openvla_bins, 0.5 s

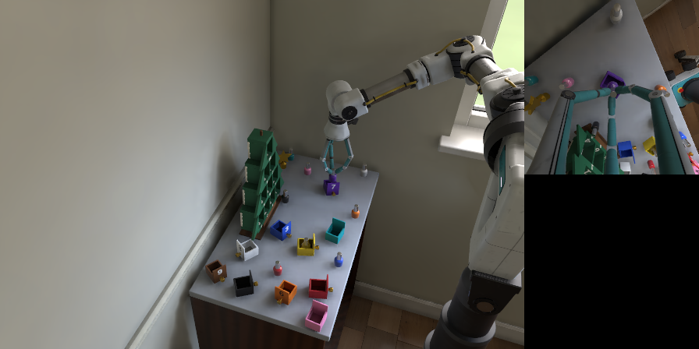R 244 -18 1626, 1 77 64, 12 63 -77, 9, tips 0 -8 199, 12 7 199, -8 5 199. Base. Camera 1912, -1 -77 -64

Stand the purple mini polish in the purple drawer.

127 150 147 127 127 129 0 128 128 128 128 128 128 128 128 128 128 128 128
